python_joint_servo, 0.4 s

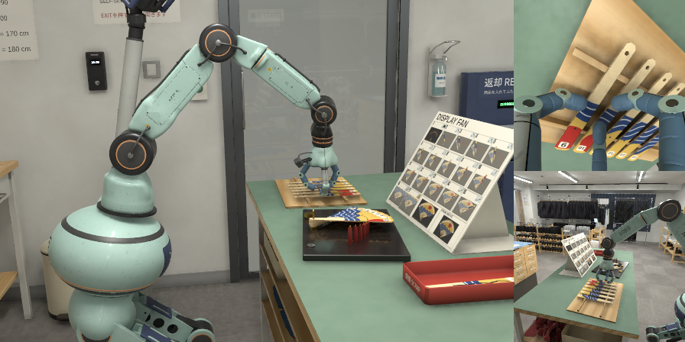R joints 2 24 95 14 50 -99, 499 22 32, 1 17 -98, 4 98 17, 34, tips 0 -25 133, 22 12 133, -22 13 133. Torso joints 163. Base. Camera 115 -1495 452, 12 97 -22, 99 -13 -3
arm.servo_j([0.042, 0.419, 1.658, 0.238, 0.881, -1.727])
arm.gripper.move(0.034)
arm.move_thumb(0.000, -0.025, 0.133)
arm.move_index(0.022, 0.012, 0.133)
arm.move_middle(-0.022, 0.013, 0.133)
torso.move(0.163)
base.move(0.000, 0.000, 0.000)

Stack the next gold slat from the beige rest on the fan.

arm.servo_j([0.042, 0.423, 1.666, 0.243, 0.868, -1.737])
arm.move_thumb(0.000, -0.024, 0.132)
arm.move_middle(-0.022, 0.012, 0.133)
